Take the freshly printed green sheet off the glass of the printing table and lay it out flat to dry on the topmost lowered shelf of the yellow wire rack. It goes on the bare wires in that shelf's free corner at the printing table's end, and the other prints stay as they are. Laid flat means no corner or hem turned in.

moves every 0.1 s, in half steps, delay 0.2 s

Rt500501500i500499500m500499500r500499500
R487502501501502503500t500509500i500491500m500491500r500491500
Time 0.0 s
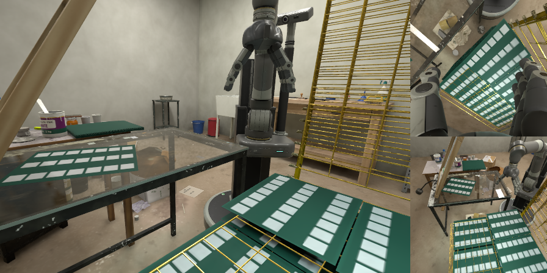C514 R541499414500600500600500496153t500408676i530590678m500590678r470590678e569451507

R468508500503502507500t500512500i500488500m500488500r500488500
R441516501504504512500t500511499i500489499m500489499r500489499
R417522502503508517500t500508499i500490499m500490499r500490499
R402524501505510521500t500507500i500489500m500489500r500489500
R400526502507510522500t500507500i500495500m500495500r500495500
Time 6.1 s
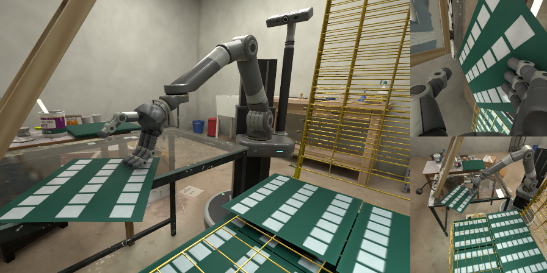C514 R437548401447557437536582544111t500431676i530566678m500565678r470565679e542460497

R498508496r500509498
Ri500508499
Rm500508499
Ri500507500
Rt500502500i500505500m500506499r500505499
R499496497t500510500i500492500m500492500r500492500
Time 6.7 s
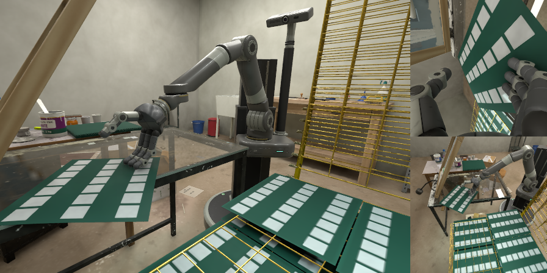C514 R437548401448557437536582544112t500431676i530566678m500566678r470566678e541460497

R501476496t500512500i500489500m500488500r500488500
R514464483499510502500t500511500i500489500m500488500r500487500
R541470465497524505500t500507500i500488500m500488500r500487500e535488495
R559488448494532508500t500504500i500488500m500488500r500487500e527492492
R562496448493536510500t500504500i500488500m500488500r500488500e526502476
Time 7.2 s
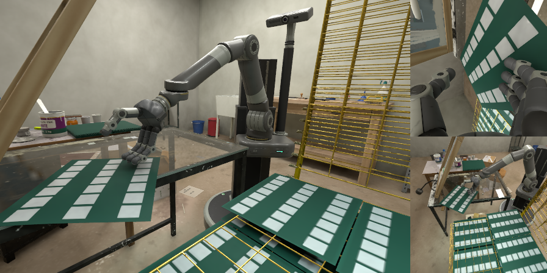C514 R440543398444557439538582542091t500442676i530556678m500556678r470555678e547459497

R566504446496538509500t500506500i500488500m500488500r500488500e528510459
R568506442496538509500t500509500i500488500m500488500r500488500
R567506444496538509500t500512500i500489500m500489500r500490500
R569506445496536509500t500512500i500495500m500495500r500496500
R569508445496538509500t500512500i500496500m500496500r500497500
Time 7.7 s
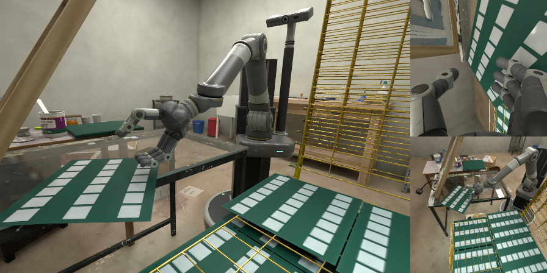C514 R456543384423548459542587524066t500449676i530539678m500538678r470538678e554462485

R567510444496538509500t500501500i500499500m500499500r500499500
R559538456496530509500t500505499i500494499m500495499r500495499
R543576476496518509500t500504500i500499500m500499500r500499500
R518592491497508508500
R501588496t500504500
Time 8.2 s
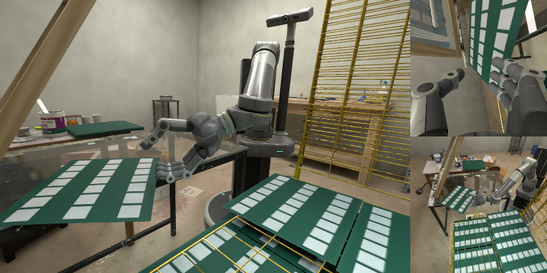C514 R473549371410541484540591507050t500460675i530532678m500532678r470532677e562476464

R481562497501500503500t500506499i500497500m500497500r500497500
R462532496t500512497i500493498m500494498r500494499
R453510495t500501500i500501500m500501500r500501500
R456502494t500498501i500503500
R472500495r500504501
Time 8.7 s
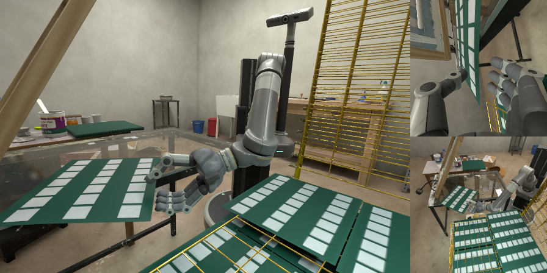C514 R469566370408537486537593506037t500469674i530529677m500529677r470529677e559485456

R488500499
hold
R500498500
Rt500502500i500498500m500498500
Rt500511501i500494502m500493501r500494502
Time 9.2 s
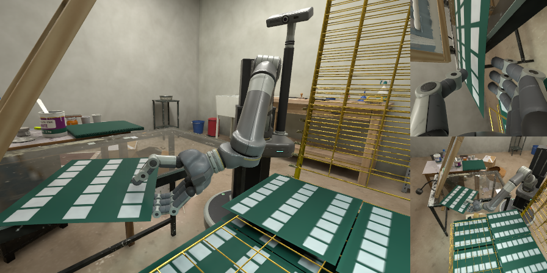C514 R464566369409538486537593506044t500466676i530533678m500533678r470533678e557486456

Rt500513500m500492500
Rt500513500i500494502m500491500
Rt500514498i500494501m500490498r500493500
Rt500515497i500492500m500490498r500492500
Rt500514497i500492499m500490498r500492499
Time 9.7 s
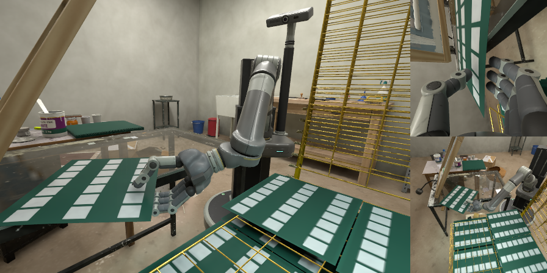C514 R464566369409538485537593506023t500478676i530527680m500524678r470528680e557485456

Ri500491499m500491498r500491499
Ri500491499m500491499r500491499
Ri500492499m500491498r500491499
Ri500494499m500491498
Rm500491497
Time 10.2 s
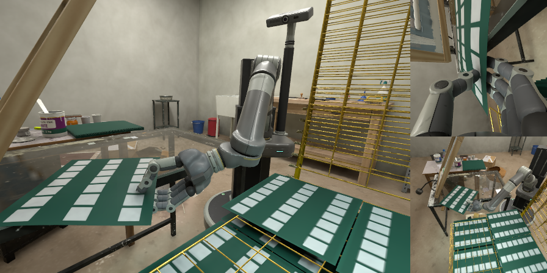C514 R464566369409538485537593506000t500490674i530515679m500514677r470515679e557485456

hold
hold
R504492498500496500500
R509478497500488500500
R516458494500478500500
